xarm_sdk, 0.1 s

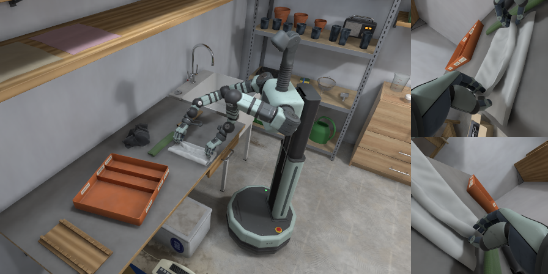R 613 -78 882, 22 27 -94, 58 74 35, 14, tips 12 25 105, 18 52 105, 3 52 105, -11 52 102. L 433 48 883, 9 6 -99, -89 -44 -11, 16, tips 13 -24 105, 17 -53 105, 4 -53 105, -11 -52 102. Base. Camera 603 1333 2039, -8 -78 -62, -100 8 3
right.set_servo_cartesian([613.3, -78.2, 881.6, 159.6, 0.2, 141.9])
right.set_gripper_position(144)
right.move_thumb(12.5, 25.5, 104.6)
right.move_index(17.6, 51.8, 105.1)
right.move_middle(3.0, 51.7, 105.1)
right.move_ring(-10.8, 51.5, 102.2)
left.set_servo_cartesian([433.4, 48.2, 882.6, -173.7, 0.8, -63.9])
left.set_gripper_position(171)
left.move_thumb(13.4, -23.9, 104.9)
left.move_index(16.8, -52.9, 105.0)
left.move_middle(3.8, -52.5, 104.9)
left.move_ring(-10.7, -52.2, 102.0)
base.move(0.0, 0.0, 0.0)

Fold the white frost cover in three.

right.set_servo_cartesian([612.8, -79.7, 881.9, 159.7, 0.2, 141.8])
right.set_gripper_position(186)
right.move_thumb(12.5, 23.0, 104.6)
right.move_index(17.6, 55.3, 105.0)
right.move_middle(3.1, 55.4, 105.1)
right.move_ring(-10.8, 55.2, 102.2)
left.set_servo_cartesian([433.0, 46.0, 882.0, -173.7, 0.7, -63.9])
left.set_gripper_position(223)
left.move_thumb(12.4, -22.3, 104.4)
left.move_index(16.9, -59.3, 105.2)
left.move_middle(3.7, -58.0, 105.0)
left.move_ring(-10.7, -56.9, 102.0)
base.move(0.2, 0.2, 0.0)
